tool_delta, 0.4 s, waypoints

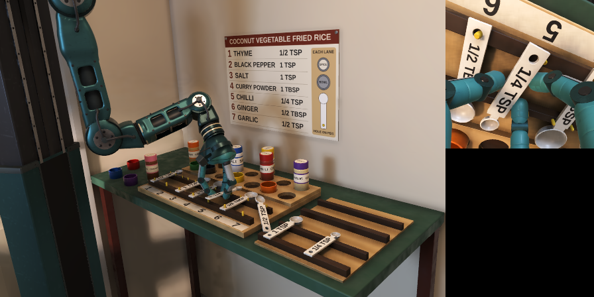R -38 424 1025, 0 100 0, -58 0 82, 26, tips 0 -26 151, 17 10 153, -17 10 153. Base. Camera 479, -2 28 96, 100 7 0

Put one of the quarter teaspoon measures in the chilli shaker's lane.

R501518500500500485497t500502499i499499500m500499500 B500500500
